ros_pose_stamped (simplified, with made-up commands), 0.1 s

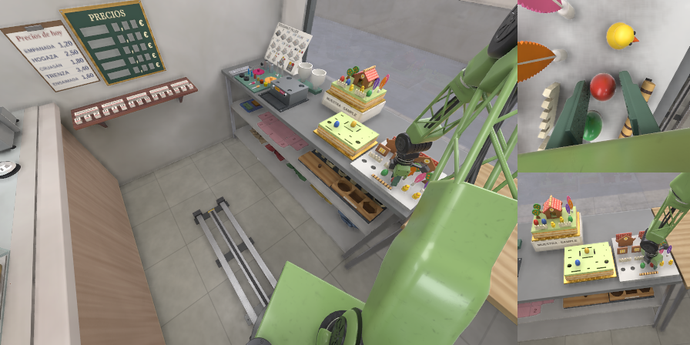R 787 -92 5, 1 -21 -98, -100 -7 0, 39. Camera 6 230 760, 54 29 -79, 47 -88 0
pose: {position: {x: 0.7867, y: -0.0922, z: 0.0051}, orientation: {x: 0.726, y: -0.680, z: 0.077, w: 0.073}}
gripper: {position: 0.0395}

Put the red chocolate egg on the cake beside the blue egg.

pose: {position: {x: 0.7871, y: -0.0923, z: 0.0048}, orientation: {x: 0.726, y: -0.680, z: 0.077, w: 0.073}}
gripper: {position: 0.0265}
